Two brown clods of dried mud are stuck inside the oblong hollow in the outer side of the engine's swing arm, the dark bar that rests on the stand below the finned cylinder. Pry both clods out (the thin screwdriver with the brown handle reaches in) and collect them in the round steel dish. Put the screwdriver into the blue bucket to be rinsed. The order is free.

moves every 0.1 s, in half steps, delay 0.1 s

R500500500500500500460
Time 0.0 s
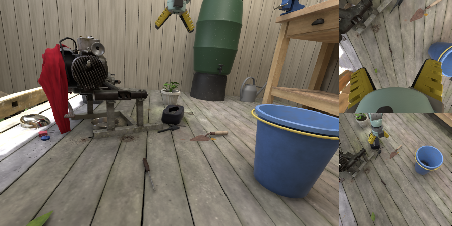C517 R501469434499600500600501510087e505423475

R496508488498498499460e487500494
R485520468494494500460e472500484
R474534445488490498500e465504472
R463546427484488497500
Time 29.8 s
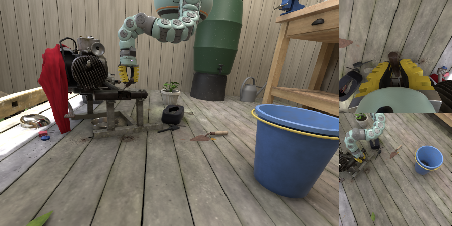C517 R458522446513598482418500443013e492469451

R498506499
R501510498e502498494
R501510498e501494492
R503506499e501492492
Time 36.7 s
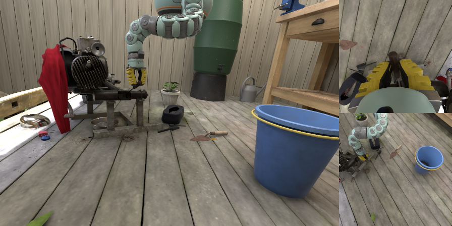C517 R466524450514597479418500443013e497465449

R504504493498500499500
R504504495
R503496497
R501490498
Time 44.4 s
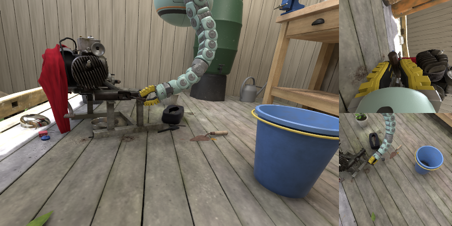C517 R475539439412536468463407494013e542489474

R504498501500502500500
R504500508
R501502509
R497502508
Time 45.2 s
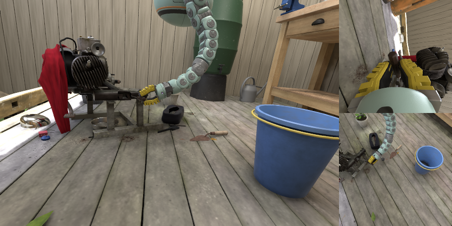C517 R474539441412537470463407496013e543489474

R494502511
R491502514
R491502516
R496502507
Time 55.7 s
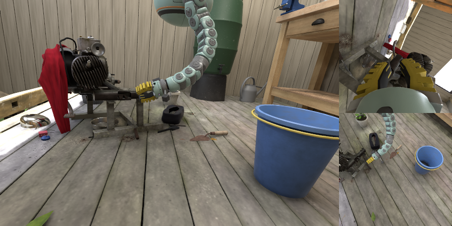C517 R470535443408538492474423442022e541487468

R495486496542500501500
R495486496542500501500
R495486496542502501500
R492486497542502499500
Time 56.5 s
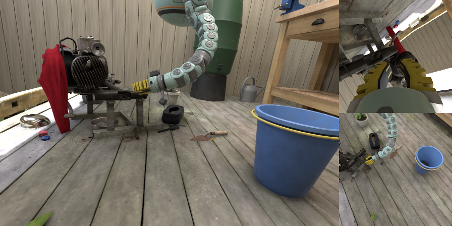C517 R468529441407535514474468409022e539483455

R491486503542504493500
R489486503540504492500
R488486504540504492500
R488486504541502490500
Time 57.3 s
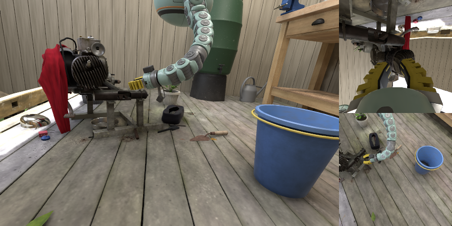C517 R464524443412530537470524408022e531480446

R486486510539506485500
R484486511539506484500
R484486511537506483500
R484486511537504483500
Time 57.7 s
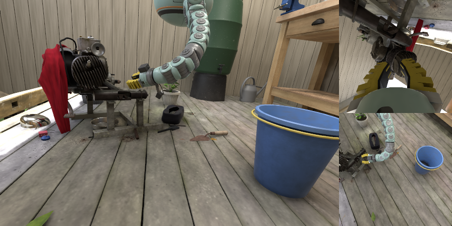C517 R461521445417527548470551419022e526479442

R485486514538504481500
R484486516536504480500
R482486515535506478500
R482484515535506478500
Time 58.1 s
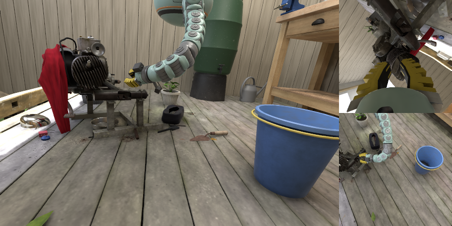C517 R458518448421524557476574437022e520479441

R480484515535506478500
R482486515535506478500
R482486517534506475500
R481486519534506475500
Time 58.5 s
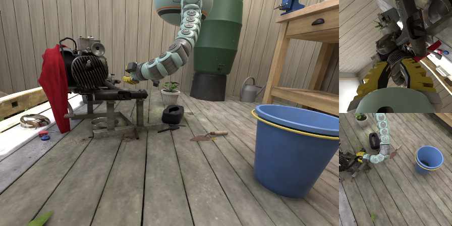C517 R454515451427520566487590458022e513478440

R481486519534506475500
R481486519532504475500
R482486517526504479500
R489490513520504484500
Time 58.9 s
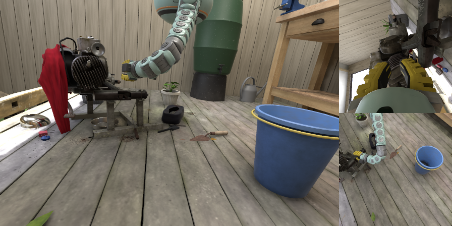C517 R450512454433516573502598479022e505477440

R496494507514502490500
R497498503
hold
hold
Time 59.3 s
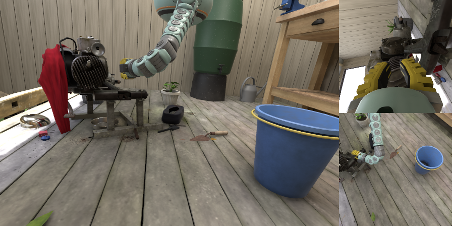C517 R449511456436514575510599490022e500476441

hold
R500504500e505504497
R500512500e504514499
R500526500e503528499
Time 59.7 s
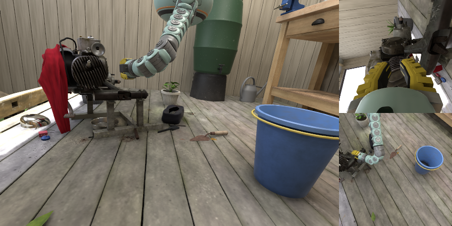C517 R449511456436514575509599490022e500476441

R500542500e494538500
R500552500e487544496
R500556500e489546494
R496546499e495544496
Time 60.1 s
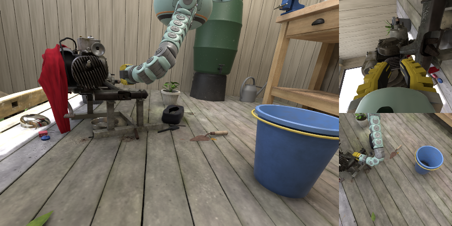C517 R449519456436514575510599490022e499483441

R499542497e500542500
R501544498e500542500
R503544499e498544499
R500546500e498546499
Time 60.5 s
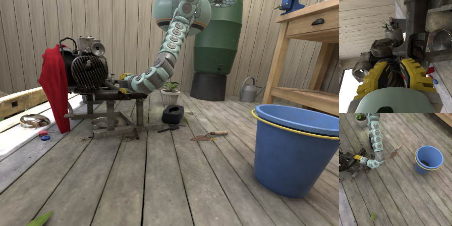C517 R449528456436514575509599490022e499492440

R497546501e500546500
R498544499e501544498
R501542498e501542498
R501542498e500542500
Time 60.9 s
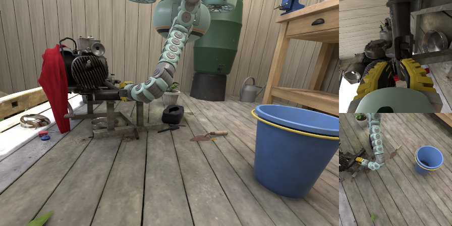C517 R449537456436514575509599489022e499501440

R500540500e501542503
R499534502e504540506
R500522500e513532504
hold
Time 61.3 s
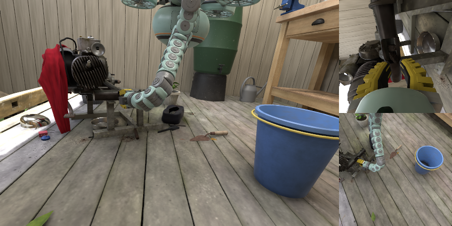C517 R449545456436514575509599490022e499509441

R500500500
hold
hold
hold
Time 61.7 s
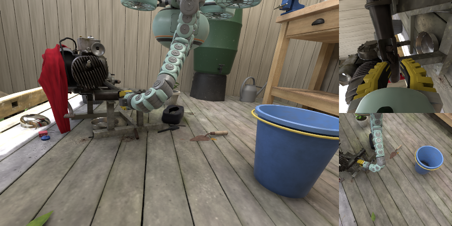C517 R449546456436514575509599490022e500511441

hold
R501502504
R496502507
R494500511
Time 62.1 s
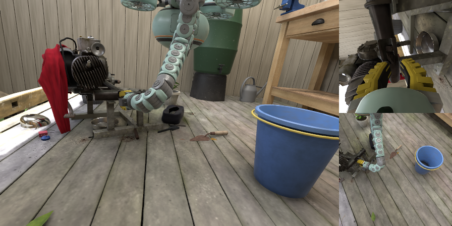C517 R449546456436514575509599490022e501511441

R491500509
R492500510
R491502509
R492502510
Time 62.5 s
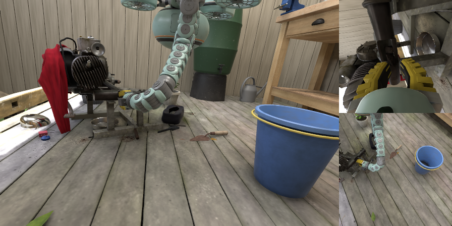C517 R447546458436514575509599490022e503512441

R493502508
R495500509
R496500507498500499500
R496500507
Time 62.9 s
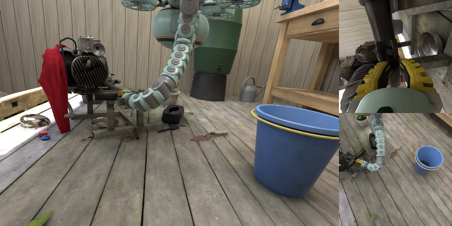C517 R446546460436514575509599490022e503513442

R495500509
R493500508
R500500500
hold
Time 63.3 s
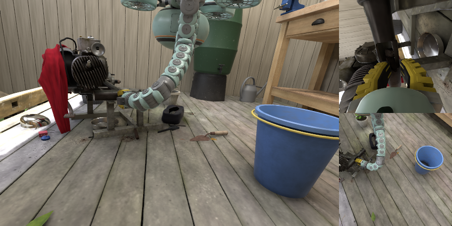C517 R445546461436514575509599489021e504513442

hold
R497500501
hold
hold
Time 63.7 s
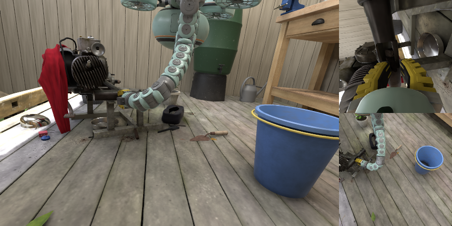C517 R445546461436514575509599489022e504513442

R498496499
R499492497
R498488499
R499488502
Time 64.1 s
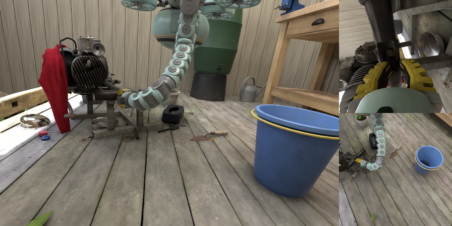C517 R445545461436514575509599489022e505513442

R499492504
hold
hold
R502500501500500500478
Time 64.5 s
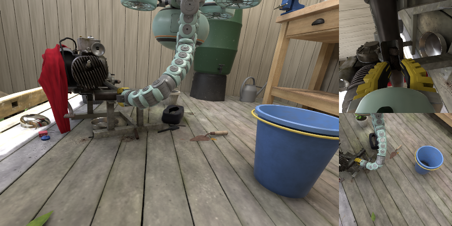C517 R445544462436514575509599489022e506512441

hold
hold
hold
hold
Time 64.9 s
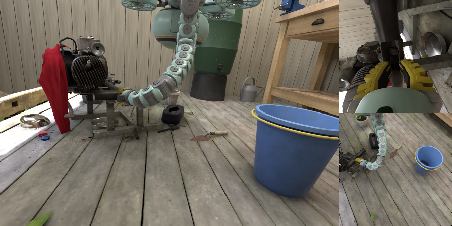C517 R445544462436515575509599489013e507512441

hold
hold
hold
R497502501
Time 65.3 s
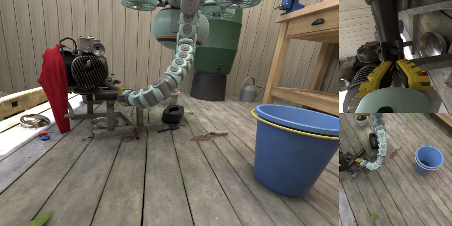C517 R445544461436514575509599489002e507512441

hold
hold
R501502496
R503500491
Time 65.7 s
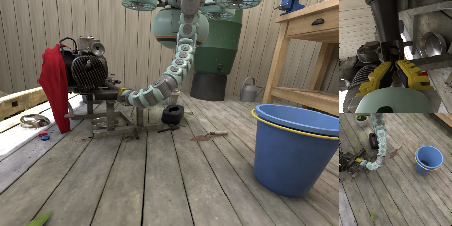C517 R445544461436514575509599489001e506512441

R507500485
R511498480
R516494472
R517492468
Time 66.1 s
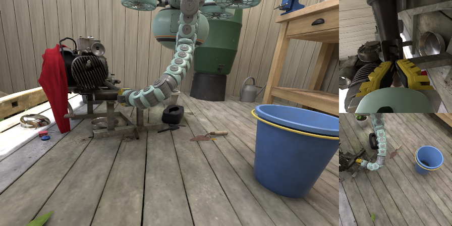C517 R446543460436514575509599489001e506512440

R511494478
hold
R497498503
hold
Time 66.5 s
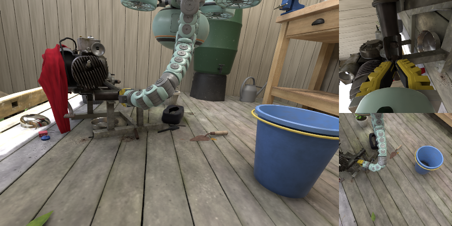C517 R449542455436515575510599489001e506510439

hold
R500486494499494504500
R503472492497490503500
R506462494497486503500
